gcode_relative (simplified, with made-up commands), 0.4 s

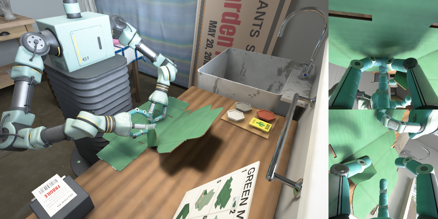R 532 -84 862, 35 85 -39, 22 34 92, 56, tips 0 -36 147, 31 18 147, -31 18 147. L 471 8 782, 12 -62 -78, 78 54 -31, 0, tips 0 2 140, 3 -7 142, -7 -4 144. Base. Camera 931 -494 1362, -49 63 -60, 79 61 0

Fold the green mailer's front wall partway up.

T1 G91 G1 X-63.9 Y-15.6 Z-8.1 A5.5 B2.7 C1.9 S62.6
T1 M100 (thumb) 0.0 -3.9 -0.2
T1 M100 (index) 3.6 2.0 -0.1
T1 M100 (middle) -3.4 1.9 -0.3
T2 G91 G1 X0.3 Y0.5 Z-0.4 A1.5 B-0.6 C-15.9 S2.2
T2 M100 (thumb) 0.0 24.1 18.1
T2 M100 (index) 29.4 -16.4 29.7
T2 M100 (middle) -29.2 -16.6 29.9
